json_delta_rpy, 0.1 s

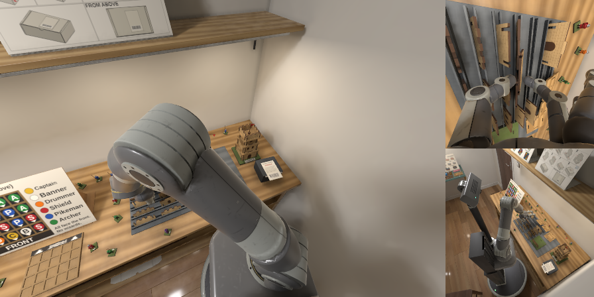R 391 475 913, 37 12 -92, 88 28 39, 15, tips 0 -20 176, 30 125 157, 0 18 178, -30 125 157. Base. Camera 17 150 1644, 64 -5 -77, -8 -100 0

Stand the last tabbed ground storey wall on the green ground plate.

{"arm": {"position": {"x": 3.1, "y": 0.9, "z": -6.7}}}
